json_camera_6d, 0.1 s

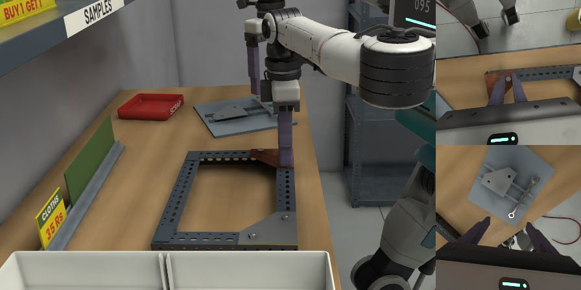R 137 -153 1222, 7 91 41, 78 -31 54, 102. L 135 23 974, 7 91 41, -6 41 -91, 19. Base. Camera 478, -7 -91 -41
{"right": {"position": [0.137, -0.153, 1.222], "rotation": [-0.616, -0.281, 0.736, 0.784, -0.306, 0.540], "gripper": 0.102}, "left": {"position": [0.135, 0.023, 0.974], "rotation": [0.996, -0.041, -0.080, -0.057, 0.410, -0.910], "gripper": 0.019}, "base": [0.000, 0.000, 0.000]}

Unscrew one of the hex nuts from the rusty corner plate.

{"right": {"position": [0.137, -0.153, 1.222], "rotation": [-0.616, -0.281, 0.736, 0.784, -0.306, 0.540], "gripper": 0.102}, "left": {"position": [0.135, 0.024, 0.974], "rotation": [0.848, 0.161, -0.504, -0.525, 0.381, -0.761], "gripper": 0.019}, "base": [0.000, 0.000, 0.000]}
